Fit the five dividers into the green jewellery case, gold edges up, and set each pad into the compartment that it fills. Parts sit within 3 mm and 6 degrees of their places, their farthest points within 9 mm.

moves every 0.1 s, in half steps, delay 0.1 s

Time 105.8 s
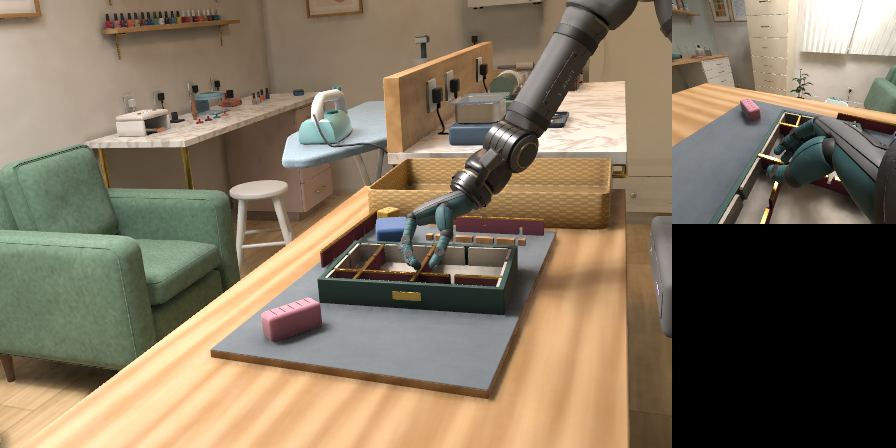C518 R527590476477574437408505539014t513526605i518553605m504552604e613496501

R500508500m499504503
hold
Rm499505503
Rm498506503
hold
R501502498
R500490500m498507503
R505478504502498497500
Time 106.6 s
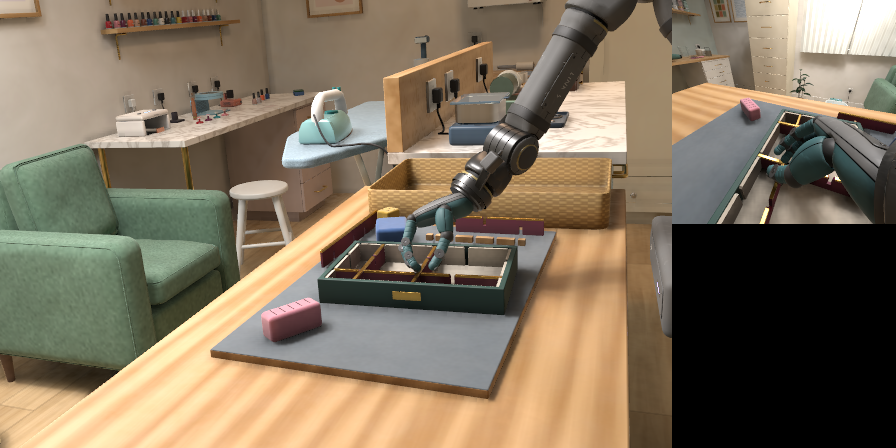C518 R527591476477574437408504539014t513526605i518553605m503552605e612496501

R508464509505492496500
R517462520511484496500m501500500e543488512
R526468532518476496500m502496498e540486507
R533478542525468493500e530484490
R540486547529464494500m501497498
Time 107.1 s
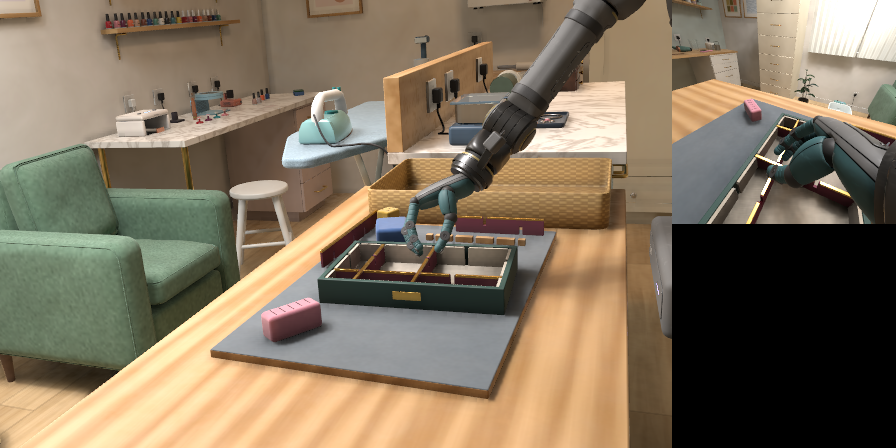C518 R530585480484579440405504531016t513526605i518553605m503556606e618494502

R544490548530460493500
R546492549532460494500m500499500
R544492548532460497500
R544494548533460499500
R544494548532460501500
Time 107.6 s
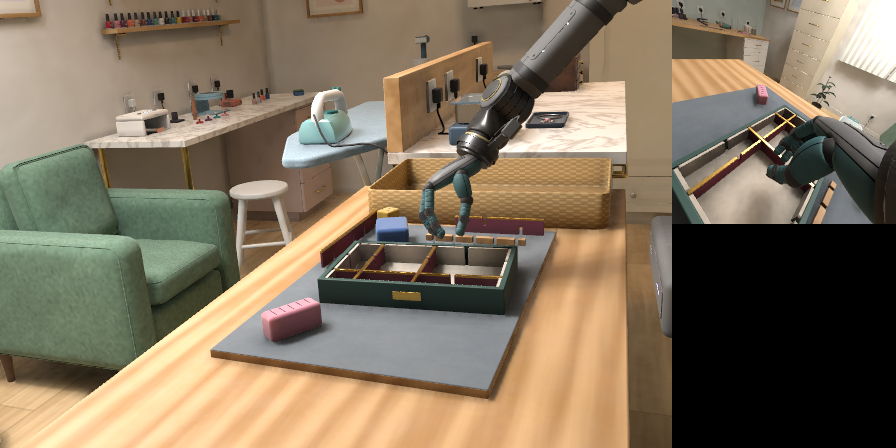C518 R539583490501590457400503505015t513526605i518553605m504553605e622491497

R544496548532460501500
R545496546532462504500
R545498546531462505500
R545500546530462507500
R547502547530460507500
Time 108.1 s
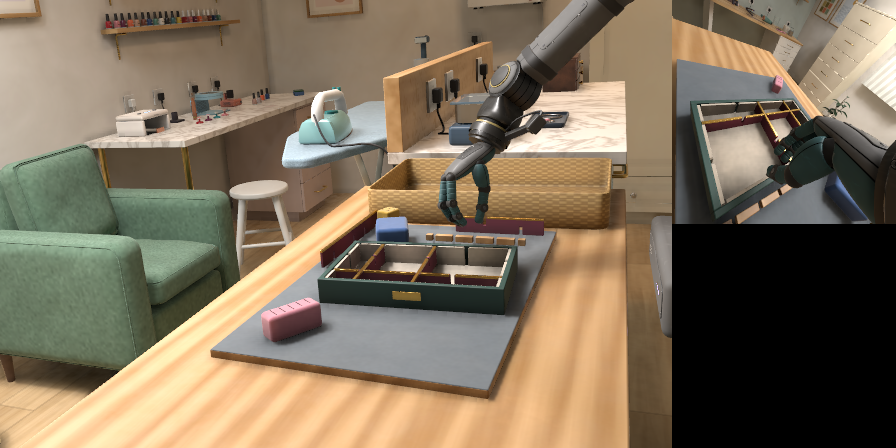C518 R548582500507598480402502479015t513526605i518553605m504553605e626489493

R547504547530462510500
R547504547529460511500
R547506547529462514500
R547508547528462516500
R549508549527462517500
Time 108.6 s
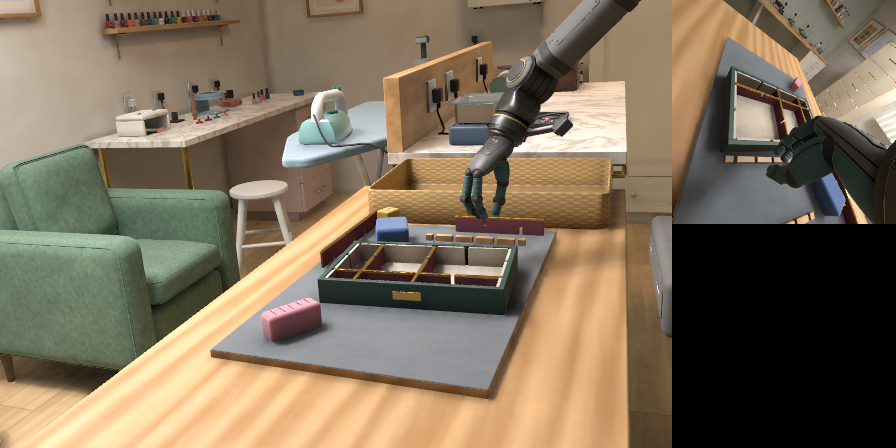C518 R558583510501600502412502453015t513526605i518553605m504553605e630487491

R550510547524462518500
R549512549524462518500
R549514549523462519500
R549514549523462522500
R550516550522462524500
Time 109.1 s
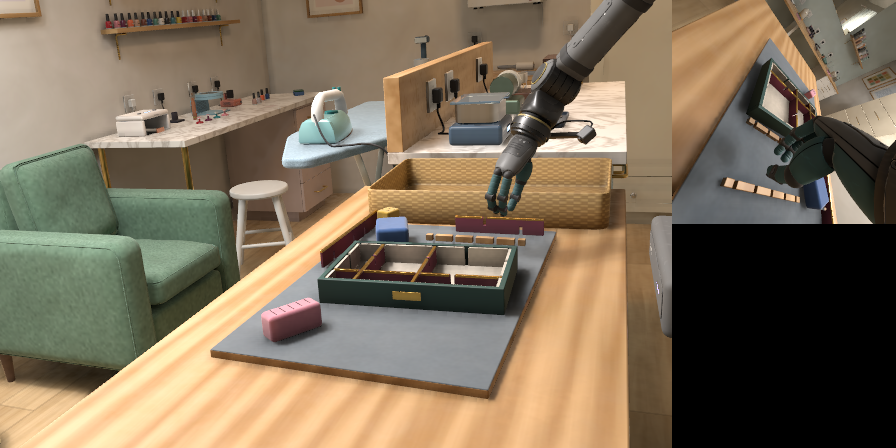C518 R567586520485597517427501432015t513526605i518553605m504553605e632487491

R550518550521460525500
R550520550518462526500
R547520547517464525500e525518551
R543522542512468521500e545524561
R537518537511472518500e576532569
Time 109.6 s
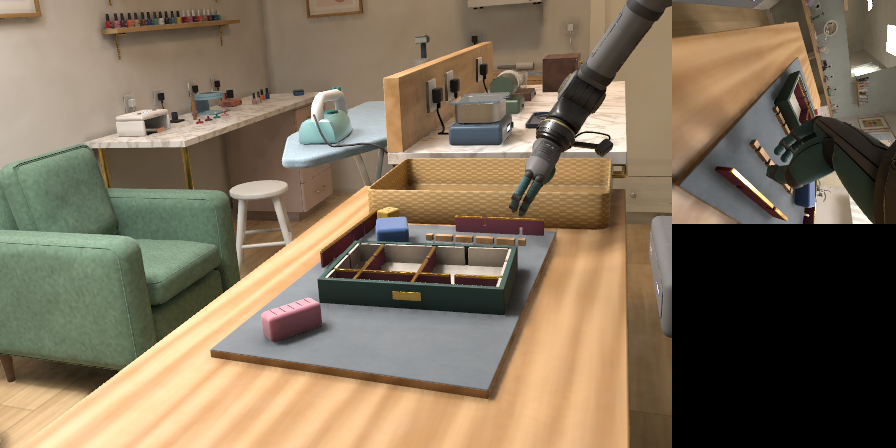C518 R577589531463590523447500415015t513526605i518553605m504553605e636489498

R527512530508478516500e580532560
R519504524508484513500e566526542
Re537516520
hold
hold
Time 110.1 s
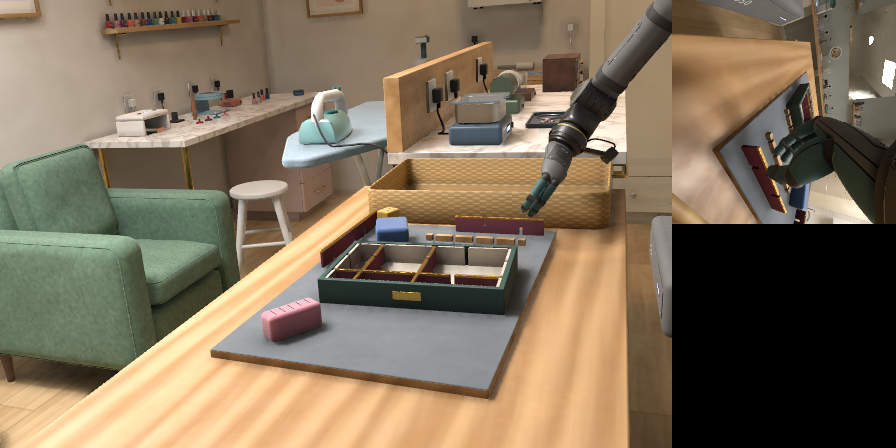C518 R581591536451585521459500409015t513526605i518553605m504553605e648494509

R499500502
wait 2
R497504500
R497512500
R493524502e514520525
R492534504e521530538
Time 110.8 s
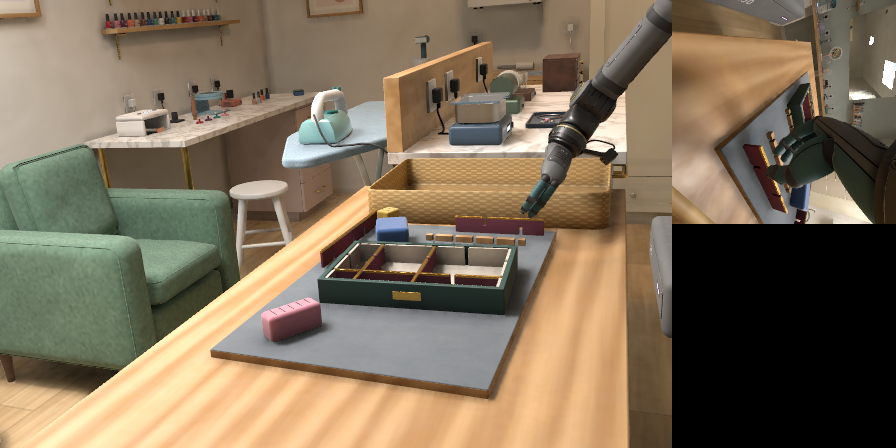C518 R581592536451585521459500409015t513526605i518553605m504553605e649495510

R489536504e526536542
R490532503e521530535
R493522502e512522524
R496512502e506512512
hold
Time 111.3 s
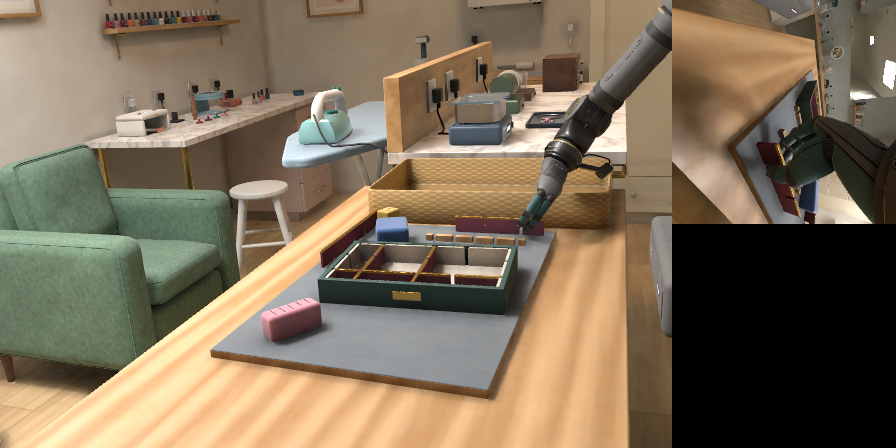C518 R579598536451585521459500409015t513526605i518553605m504553605e653501517

hold
hold
Rt500504500i500498500m500496500
Rt500505500i500496500m500495500
Rt500505500m500495500
Rt500505500i500496500m500494500
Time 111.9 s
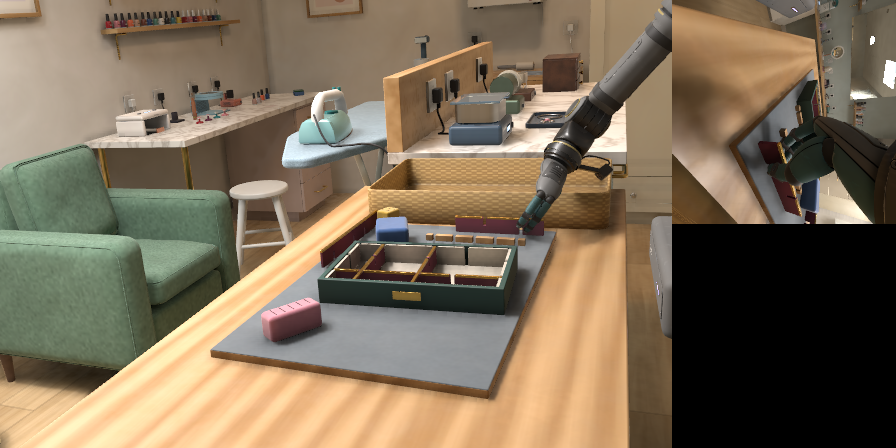C518 R579599536452585521459500409009t513529605i518551605m504550606e653502517

Rt500505500i500496500m500495500
Rt500505500i500496500m500494500
Rt500501499i500495500m500499499
Rt500504499i499499500m500498499
Rt500509497i499497498m500498498
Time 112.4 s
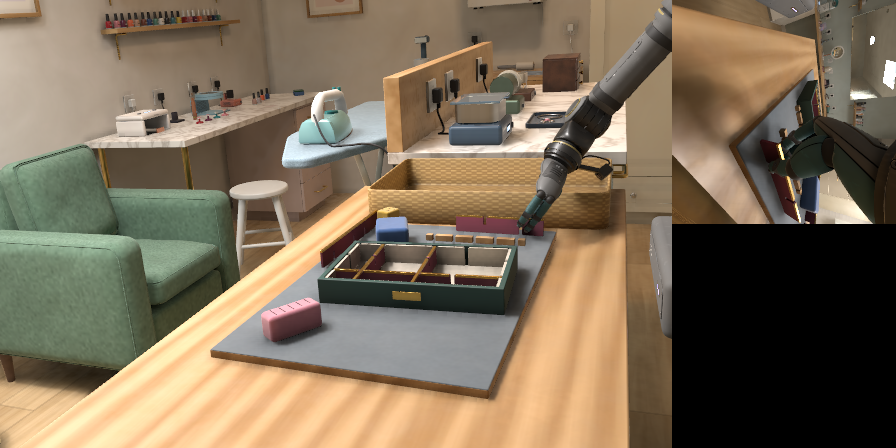C518 R579599536451585521459500409002t513532605i518546606m504545606e653502517

Rt501513495i499495497m500496498
hold
Ri500493498m500495498
hold
hold
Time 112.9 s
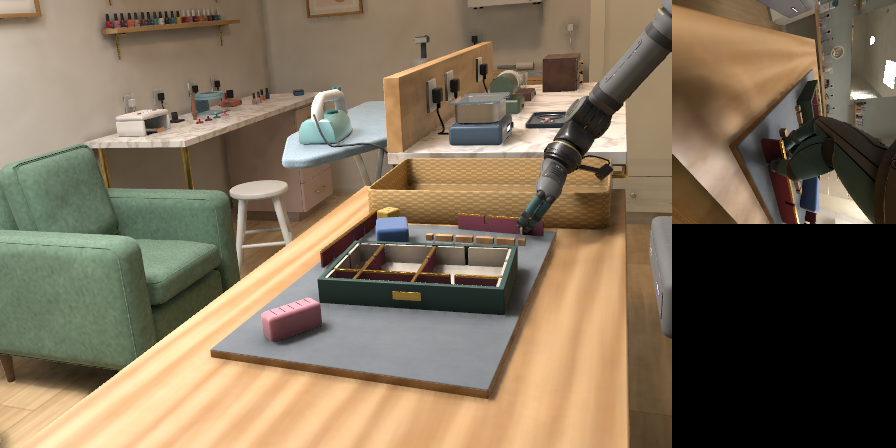C518 R579599536452585521459500409000t513534604i518547605m503545606e653502517

hold
hold
Ri499494497
Rt502511496
hold
Ri500495498
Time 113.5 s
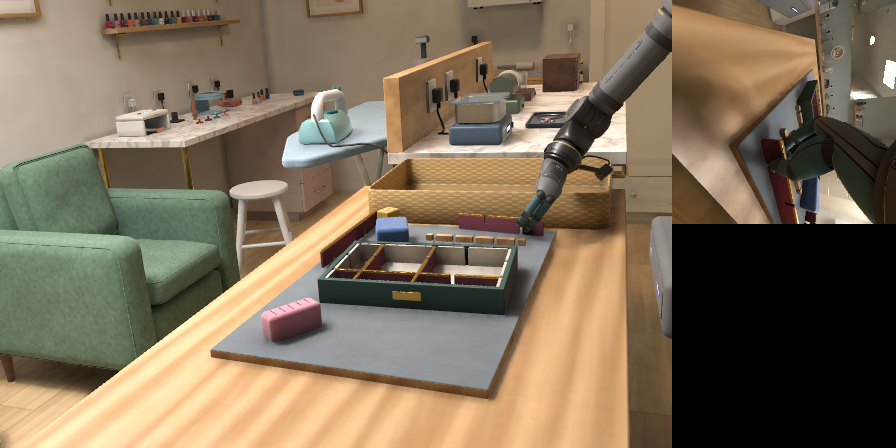C518 R579599536452585521459500409000t513534604i518547605m503545606e653502517

hold
hold
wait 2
R500488500
R499474502e506488485
R500452500e515482474
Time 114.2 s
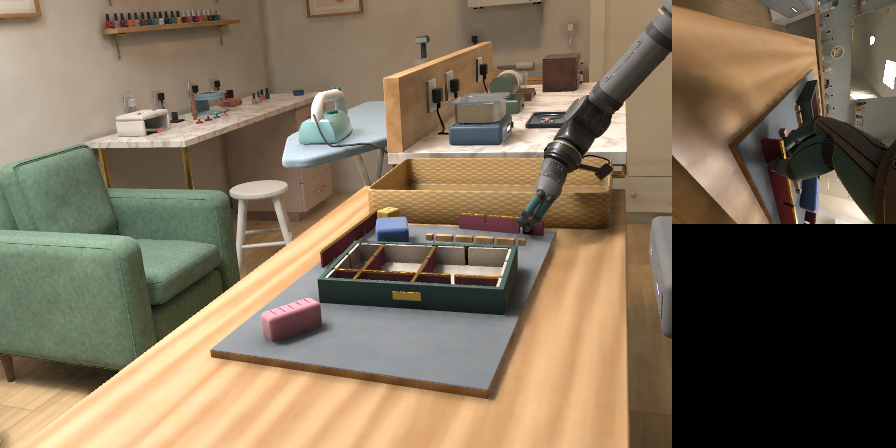C518 R579598536451585521459500409000t514534604i518547605m503545606e653501517

R497440500e524482468
R500440500e522484467
R499450502e517488473
R500468500e510492483
hold
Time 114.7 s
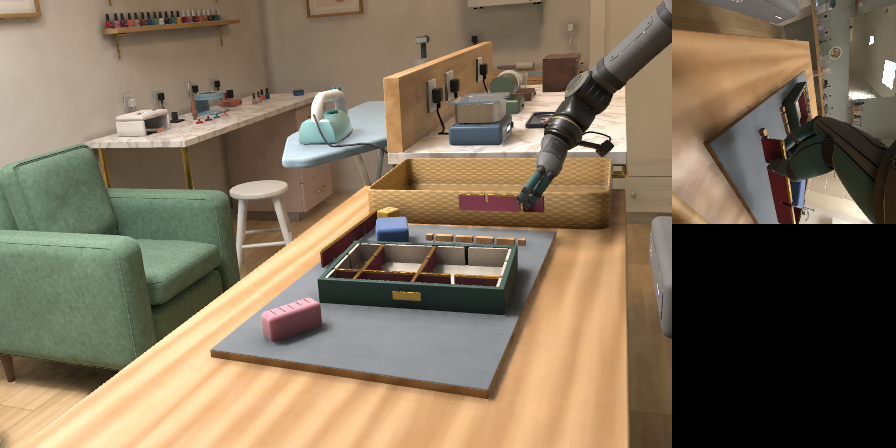C518 R579587536452585522459500409000t514534604i518547605m503545606e656498511

hold
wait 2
R489496494500504500500
R480494487500510500500e503496492
R460486470500520500500e503490482
R443480456500530500500e499482472
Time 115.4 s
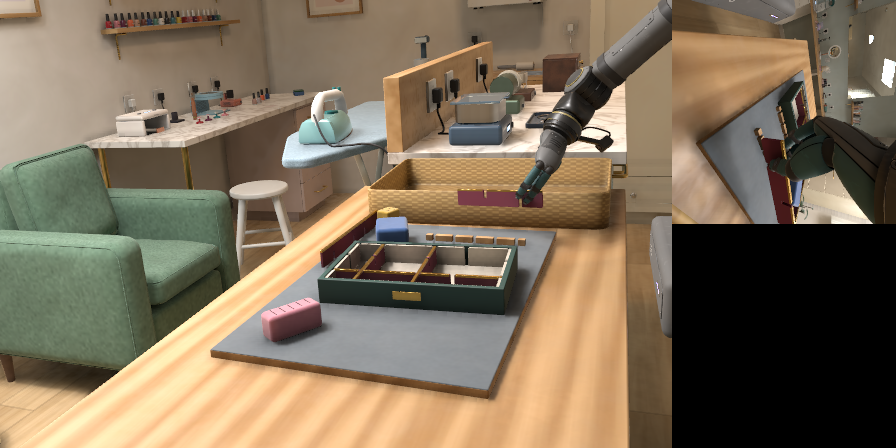C518 R578586536452585522458500409000t514534604i518547605m503545606e657497510

R428474439501540498500e488474459
R422474430501546498500e482470454
R422478424500548500500e478474456
R423480423500548500500e476478462
R427482421500548500500e471482469
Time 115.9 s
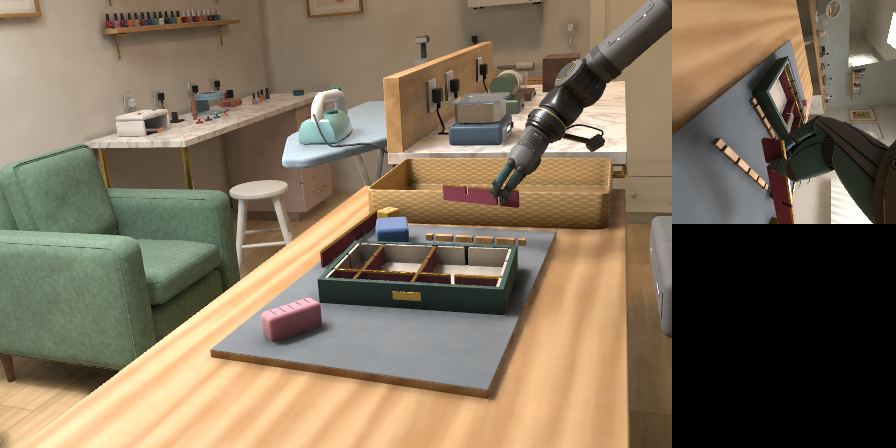C518 R565581525460585535435501424000t514534604i518547605m503545606e655492502

R430484420500548500500
R434486418500548500500
R436488418500548500500e442482464
R439492418500548500500e432480447
R445494417500548500500
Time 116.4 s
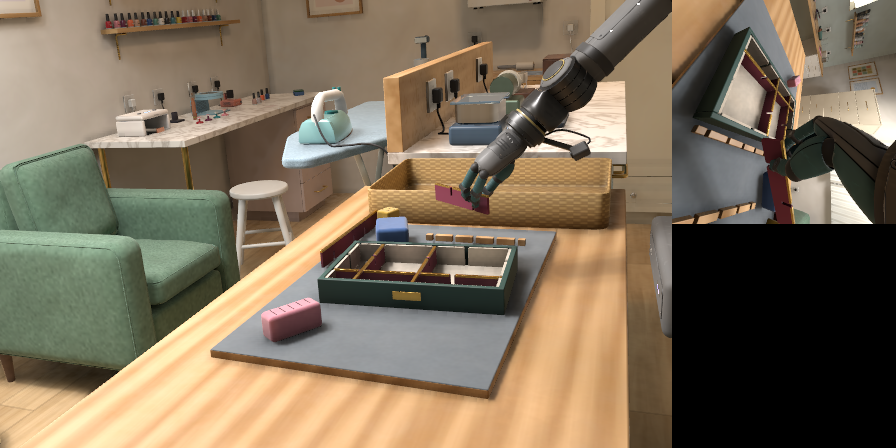C518 R552578509475585546413501450000t514534604i518547605m503545606e646488495

R448498416500548500500
R450498413502548501500
R454502411500550500500
R457504411500548500500
R462510410499548502500
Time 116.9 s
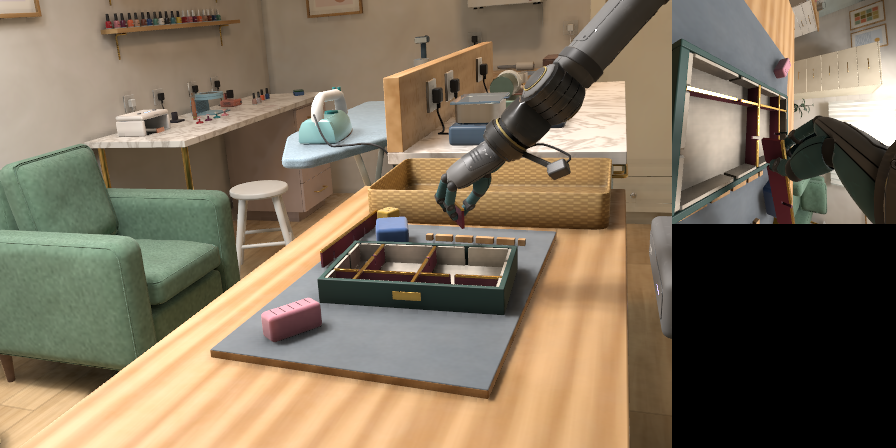C518 R542578491492585552402502482000t514534604i518547605m503545606e631486475

R467516413499546502500
R474526424497542500500
R480536436498534499500e460544413
R488538459498522499500e470538433
R493532475
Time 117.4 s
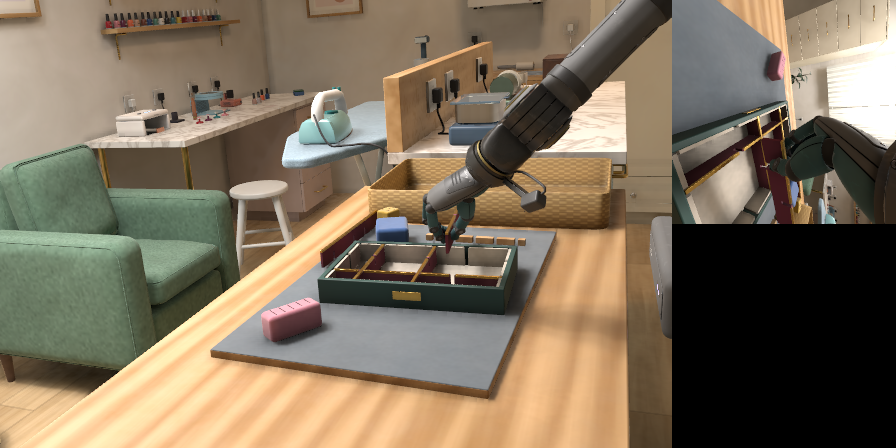C518 R536581474509585552401502514000t514534604i518547605m503545606e621492453

R498518493
hold
R500502503
R500500503500502500500
hold
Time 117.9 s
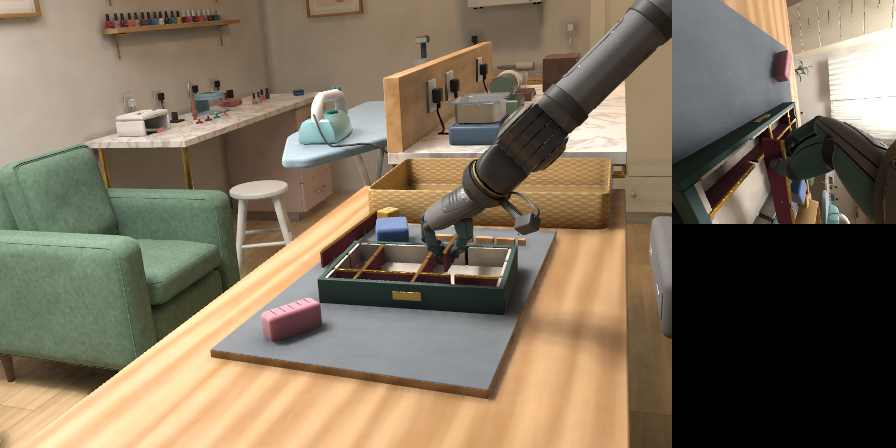C518 R535586471511585551402502518000t514534604i518547605m503545606e618496447

hold
hold
R500504503
R502508504
R503512502
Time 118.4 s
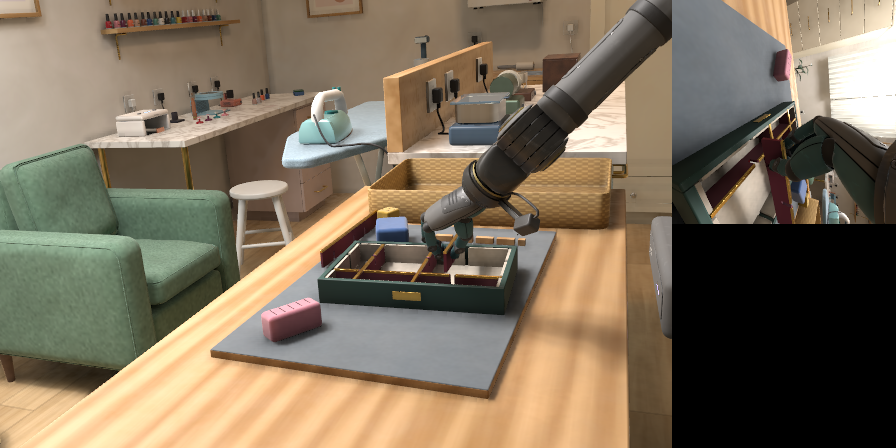C518 R535586471512585551402502519000t514534604i518547605m503545606e618496447

R503512502500500503500
R500512503
R500512503502500501500
R500512503
R500512503504500498500
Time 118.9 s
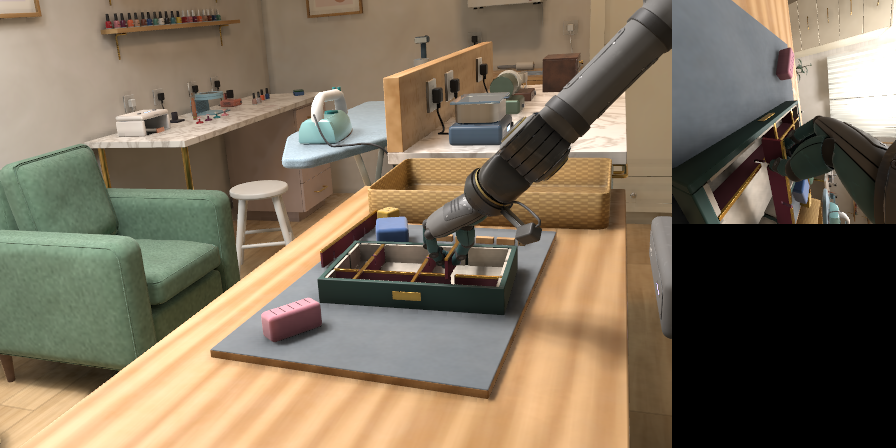C518 R536588471511585552402501519000t514534604i518547605m503545606e618497445

R499512502
R499510502
R499510502
R500510503
hold
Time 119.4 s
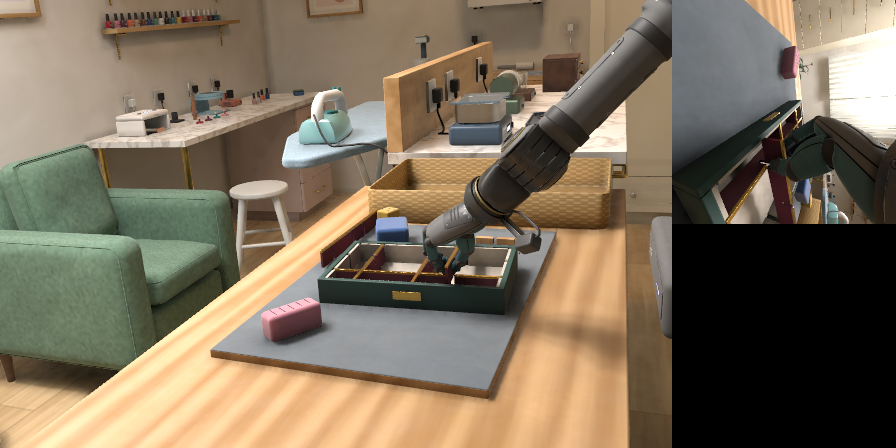C518 R536591471511584553402501519000t514534604i518547605m503545606e617499443

hold
hold
R500502503
hold
hold
R499502502t501506498i500497499m500498499
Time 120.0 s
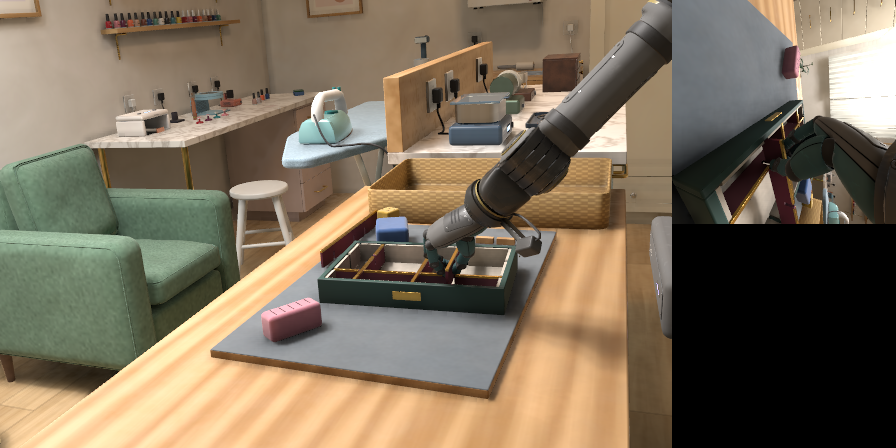C518 R536591471511584553402501519000t514534604i518547605m503545606e616500442

Rt501500500i500499500m500499500
Rt500499500i500501500m500501500
R500498503t500498500i500502500m500502500
R500490503t500498500i500503500m500503500
R500478503t500497500i500503500m500503500
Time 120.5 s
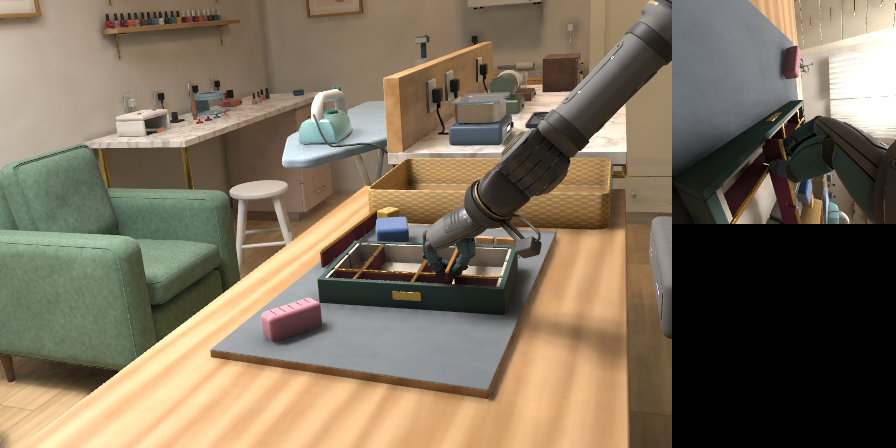C518 R536592471512584553402501519003t514532604i519549605m503546606e616500442

R500464503t500495500i500505500m500507500
R500458503501500498500t499495500i499503500
R505462506499500492500
R508474509498500483500
R515486514495500474500
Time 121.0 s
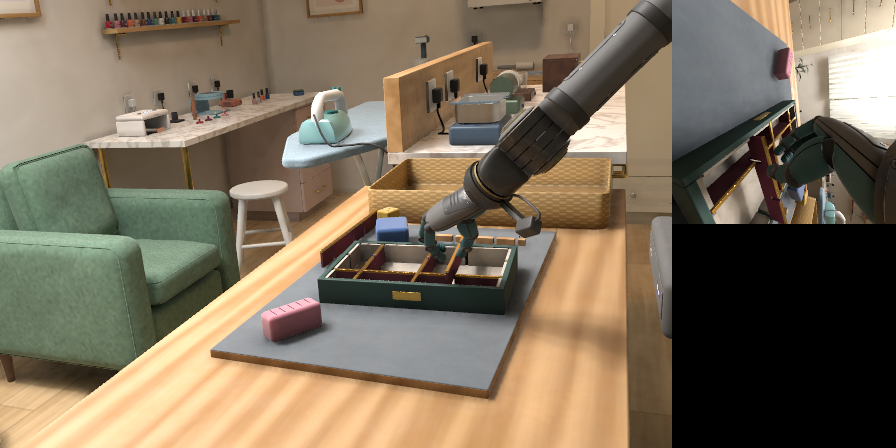C518 R536585472513584553402503519014t513526604i518553605m503553606e618496446

R518494516494500471500
R513498512495500476500
R508502509
R502508504
R502514501
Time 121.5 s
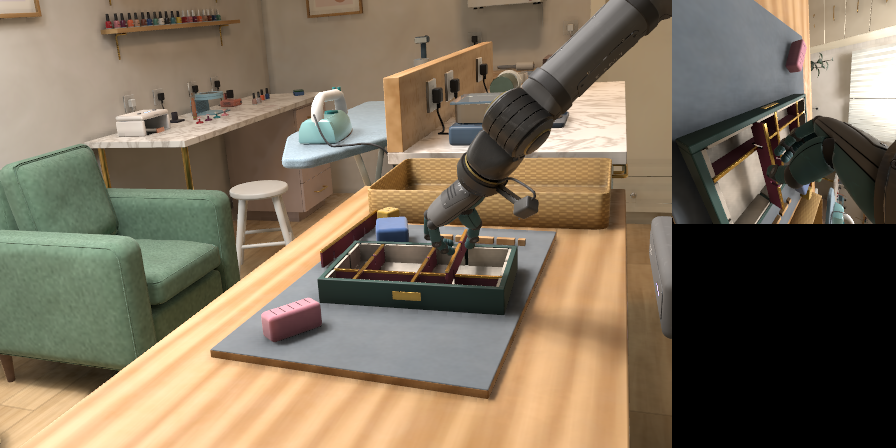C518 R539584474526582551404519519015t513526604i518553605m503554606e617494452

R500520503
R500522503
R500524503
R500524503i501503501
R500524503
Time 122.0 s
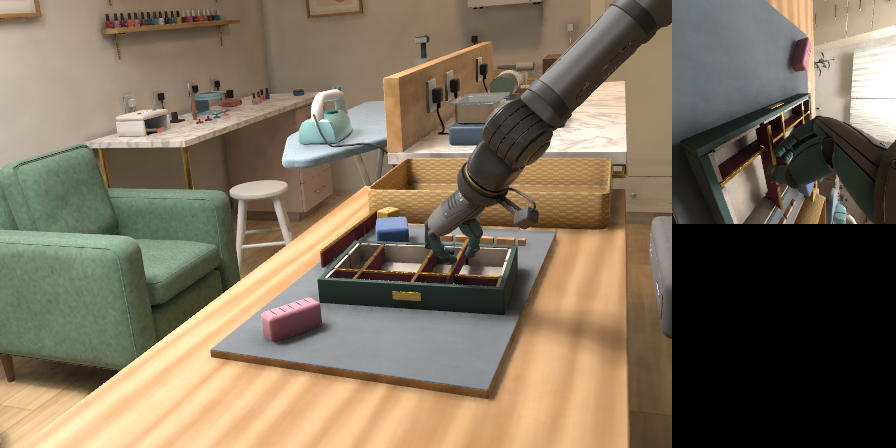C518 R539588474526582551404519519014t513526604i517551605m503554606e615495451

R500526503
R500522500i501503501
R502516501
R502510501
hold
Ri501504501
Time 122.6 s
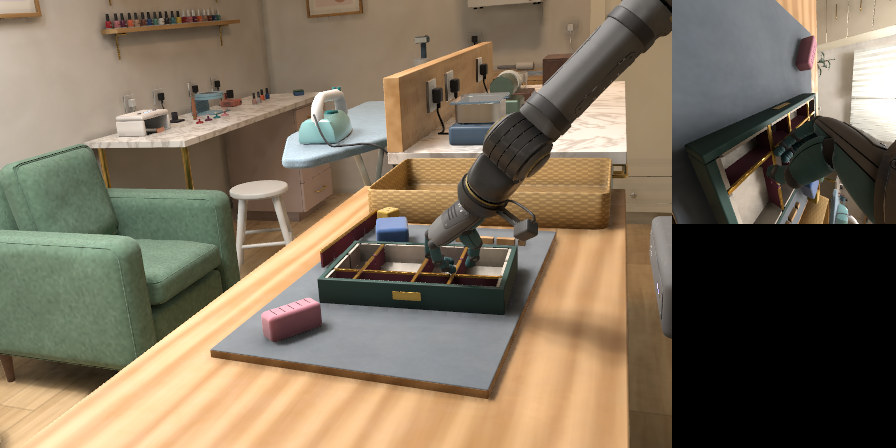C518 R539591474526582551404518519014t513526604i517552605m503554606e613497449

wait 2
R502498501
R503486502498500499500i502505502
R508470506495502504500
R514458515491504508500i501504501
R525460526482508517500i499498499
R534468538476508522500i499497499
